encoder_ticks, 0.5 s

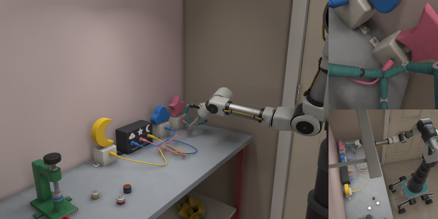R joints 9 23 -1 86 7 -46 82, 682 -494 27, 75 -20 -63, 6 -93 37, 2, tips 0 -7 167, 6 3 165, -6 5 169. Torso joints 471. Base. Camera 36 719 520, 52 -81 -29, -85 -53 -2
2155,2306,2038,3023,2124,1524,2979,2,0,-7,167,6,3,165,-6,5,169,471,0,0,2048

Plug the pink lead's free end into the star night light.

2129,2278,2064,3018,2085,1629,2985,0,0,-1,164,3,1,164,3,-2,163,471,0,0,2048
